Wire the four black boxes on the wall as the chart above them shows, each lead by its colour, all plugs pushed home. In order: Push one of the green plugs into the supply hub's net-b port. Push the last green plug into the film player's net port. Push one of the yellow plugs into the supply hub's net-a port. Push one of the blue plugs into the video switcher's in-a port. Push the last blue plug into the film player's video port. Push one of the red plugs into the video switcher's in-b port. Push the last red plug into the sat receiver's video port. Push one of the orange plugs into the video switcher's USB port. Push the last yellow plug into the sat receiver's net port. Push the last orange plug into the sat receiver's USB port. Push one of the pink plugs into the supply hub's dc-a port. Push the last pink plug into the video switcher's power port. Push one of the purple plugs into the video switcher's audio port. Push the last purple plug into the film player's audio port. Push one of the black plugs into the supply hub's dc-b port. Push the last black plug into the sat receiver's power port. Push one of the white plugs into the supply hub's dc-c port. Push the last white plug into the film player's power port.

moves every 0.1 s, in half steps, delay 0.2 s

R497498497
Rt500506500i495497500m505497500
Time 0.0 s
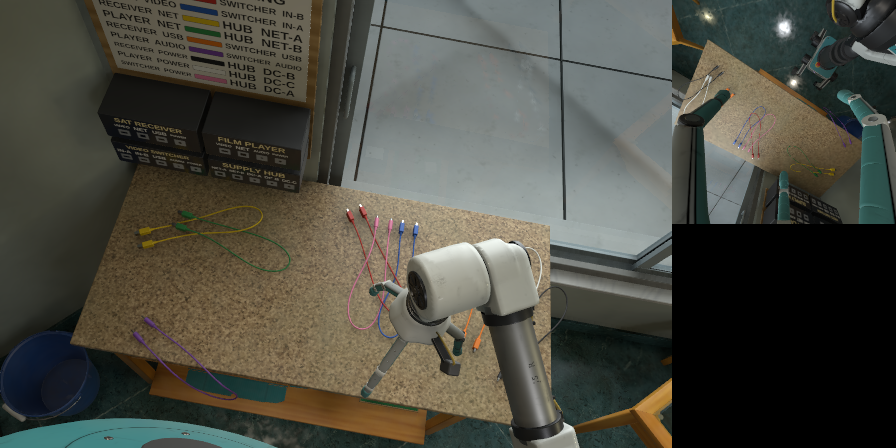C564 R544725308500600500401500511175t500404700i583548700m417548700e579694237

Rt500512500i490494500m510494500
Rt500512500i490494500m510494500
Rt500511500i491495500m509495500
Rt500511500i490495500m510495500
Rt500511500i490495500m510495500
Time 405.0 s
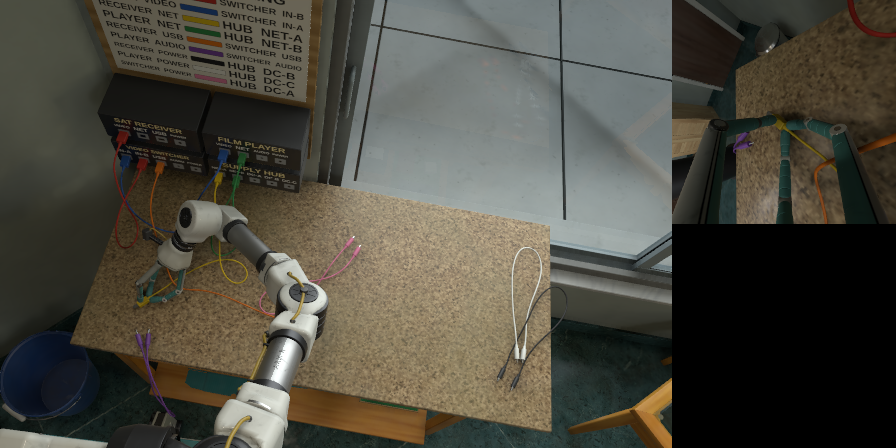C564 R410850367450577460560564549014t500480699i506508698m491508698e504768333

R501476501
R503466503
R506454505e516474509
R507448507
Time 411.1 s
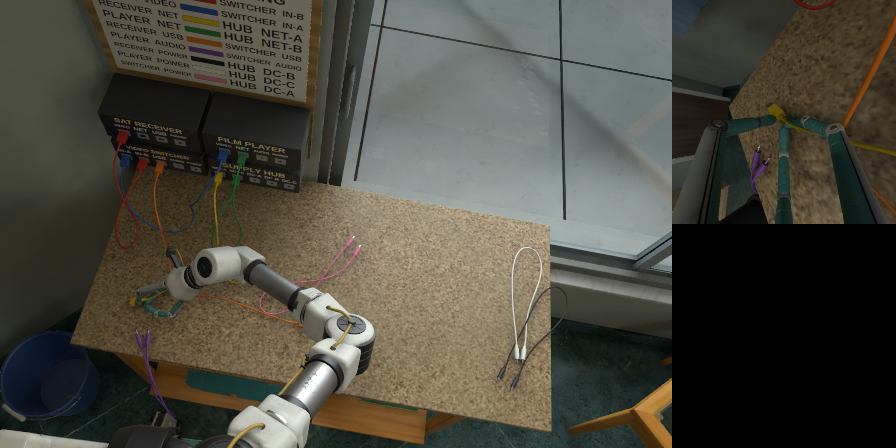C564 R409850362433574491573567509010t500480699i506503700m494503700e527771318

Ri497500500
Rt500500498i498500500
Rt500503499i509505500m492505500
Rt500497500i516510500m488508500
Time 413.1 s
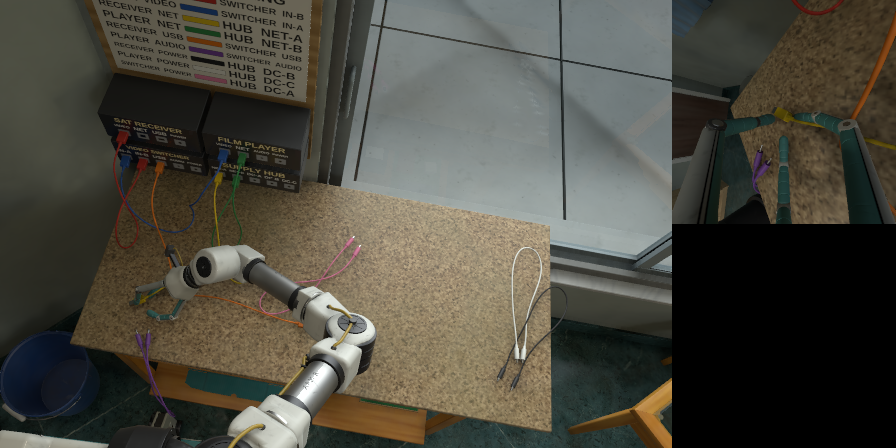C564 R409849363433574492573567509034t500478699i521512700m479512700e527770319

R520460499i500503500m501500500
R528452501i496495498m504495499
R534454501i495493497m504494498e534468493
R531462501
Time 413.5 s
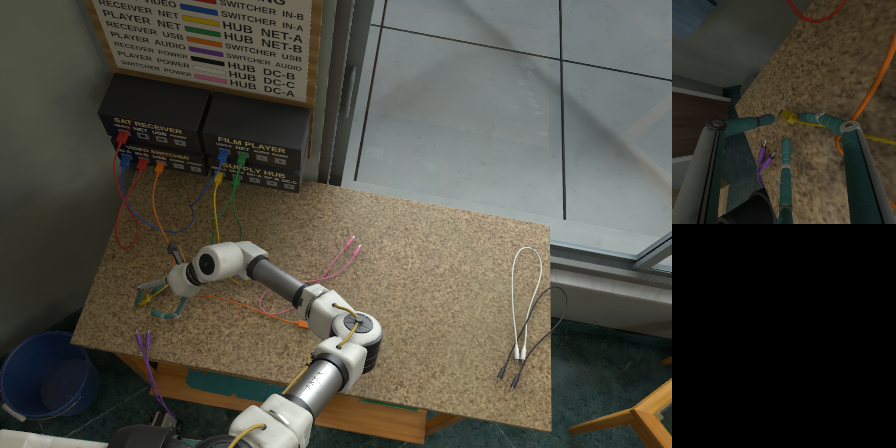C564 R412844363434574492574567509042t500478699i524519702m477517701e530768319

R524472500i498497499
R511482499500500500500
hold
hold
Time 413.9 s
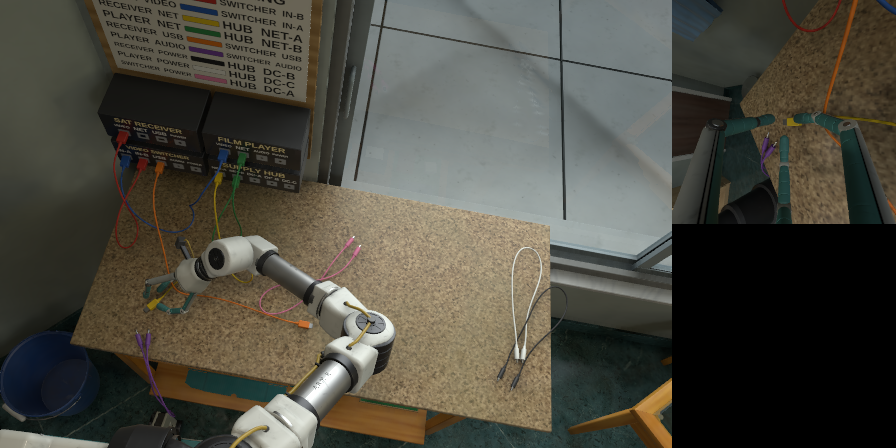C564 R418837363434574492574567509033t500478699i520512700m480512699e535763318

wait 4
R499500501501494499500t500503500i497498500m502498500
R500500506501488499500t500505500i496497500m504497500
R501500511500480500500t500505500i496498500
R502502515500472500500t500505500i495498500m504498500
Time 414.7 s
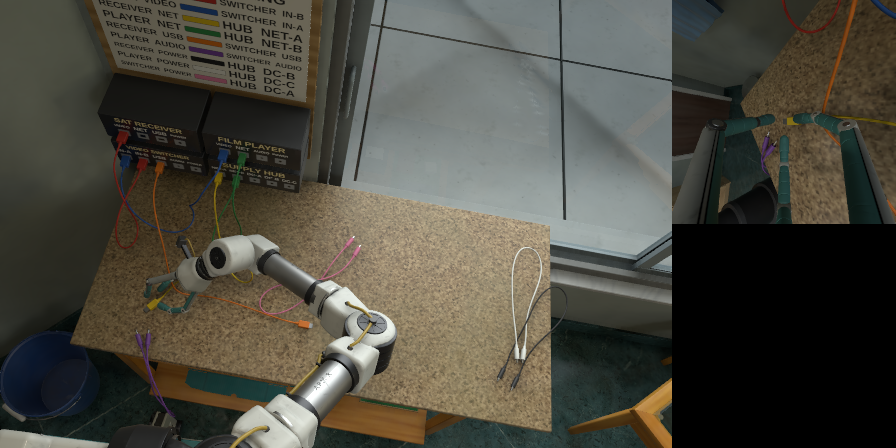C564 R418837363434574492574567510031t500478699i519511700m481511699e535763318

R502504518500466500500t500501500i499500500m501500500
R502502521500462500500t500510497i487493496m512493496
R500502521500460500500t500501500i499499500m501499500
R500502521500460500500t500506498i492495497m507496498
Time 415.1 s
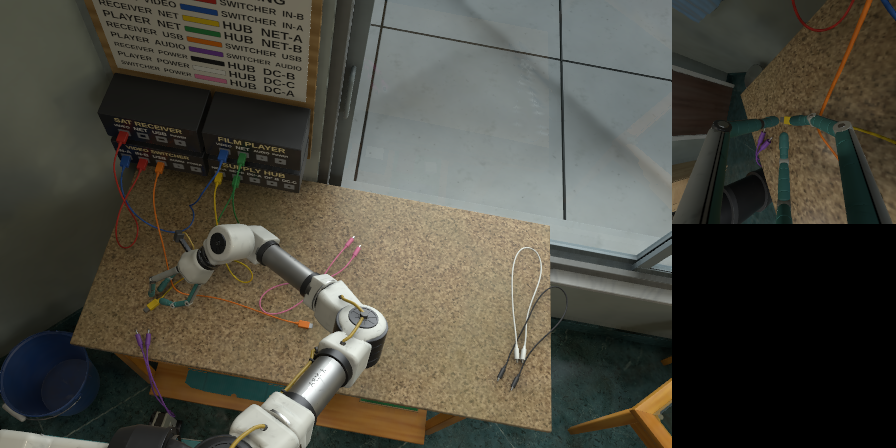C564 R419838365436574482571567521020t500484699i514508700m485509699e530764321

R501504520501460499500t500495502i505503502m496502502
R501502517500464497500t500497501
R501500514501470499500
R499500510500478500500m498501501
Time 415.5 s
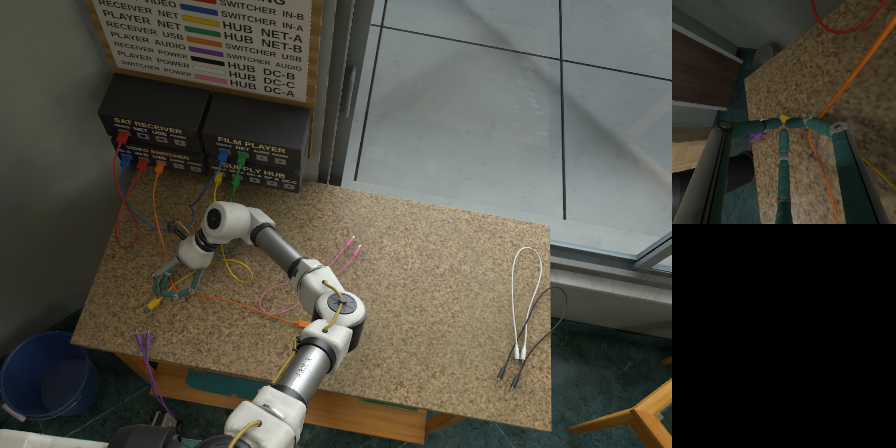C564 R420839368442574466564567538007t500489698i507504697m491505698e520764328

Ri501500500
hold
hold
hold
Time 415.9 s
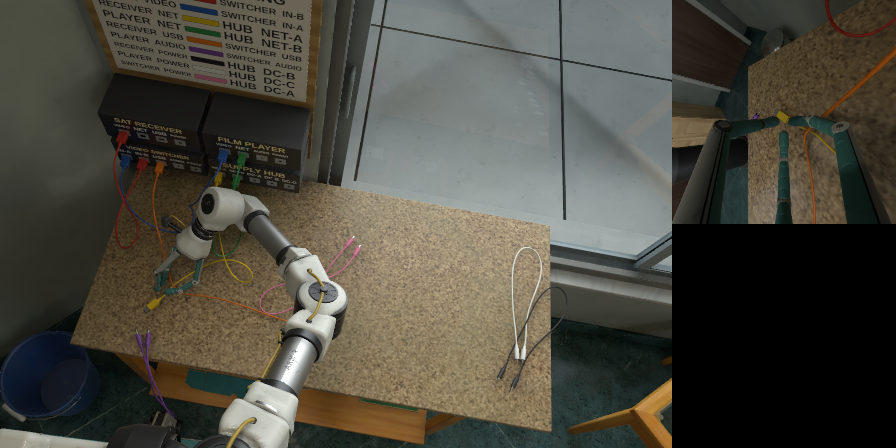C564 R420839370447574458557567547016t500485699i512507699m487507699e512763333

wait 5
R500498497
hold
hold
R499500499
hold
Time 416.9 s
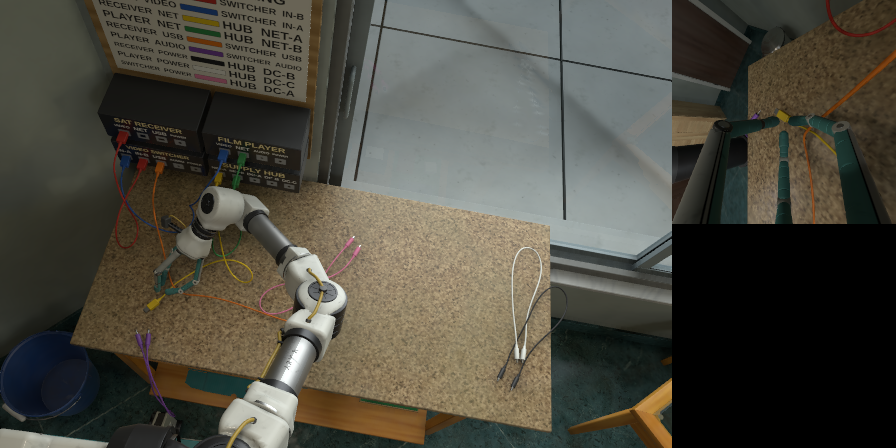C564 R421839370448574458558567547016t500485699i513507699m487507700e512763333

hold
Rt500497500
hold
hold
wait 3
